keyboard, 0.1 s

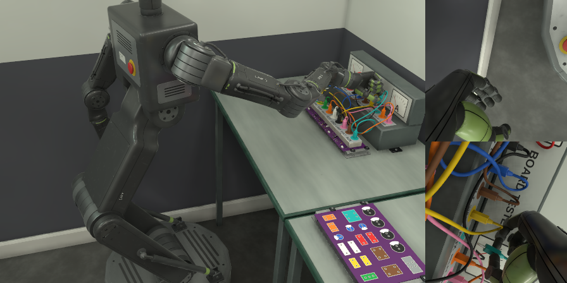R 585 728 1351, 74 37 -56, 59 2 80, 1, tips 19 35 106, 21 56 109, 7 45 62, -10 43 55, -22 42 50. L -485 1230 1415, -44 65 -62, -6 -71 -70, 36, tips 15 -21 124, 21 -72 126, 4 -73 125, -12 -73 122, -27 -75 109. Base. Camera 1668, 0 55 83, 100 1 0

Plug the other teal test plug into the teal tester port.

R> x1 thumb -1 -2 1 index 0 3 2
